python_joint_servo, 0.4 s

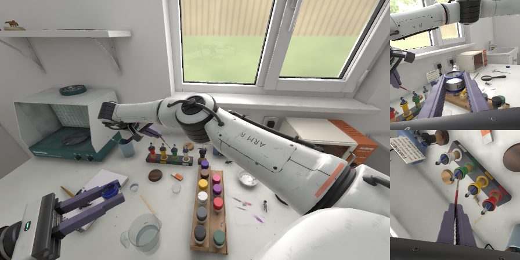R joints 94 -2 -117 35 -108 86 -132, 695 -223 186, 31 -60 -74, 25 80 -55, 4. L joints 34 41 -45 102 -45 49 -80, 430 -11 252, 0 -100 0, -100 0 0, 36. Torso joints 336. Base. Head -35 34. Camera 143 -51 584, 68 -47 -56, -57 -82 0
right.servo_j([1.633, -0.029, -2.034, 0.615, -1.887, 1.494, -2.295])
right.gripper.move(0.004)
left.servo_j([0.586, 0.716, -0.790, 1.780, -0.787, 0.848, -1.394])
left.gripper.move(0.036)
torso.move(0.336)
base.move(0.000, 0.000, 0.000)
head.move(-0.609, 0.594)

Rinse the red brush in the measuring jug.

right.servo_j([1.655, -0.023, -2.029, 0.628, -1.881, 1.509, -2.301])
right.gripper.move(0.000)
left.servo_j([0.585, 0.717, -0.789, 1.781, -0.787, 0.847, -1.394])
left.gripper.move(0.000)
